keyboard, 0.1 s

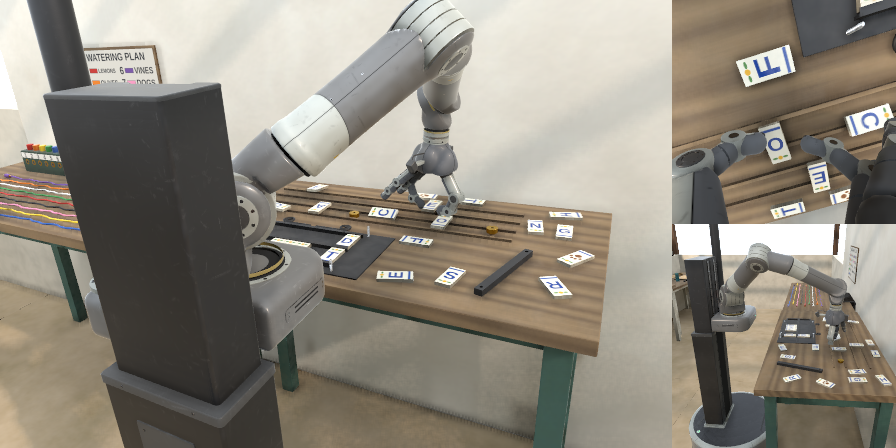R 205 470 1194, -5 100 5, -68 -7 73, 41, tips 0 -33 158, 30 125 157, 0 31 160, -30 124 158. Base. Camera 1382, -2 38 92, 100 6 0

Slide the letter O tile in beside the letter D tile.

> d9 f5 w5 q6
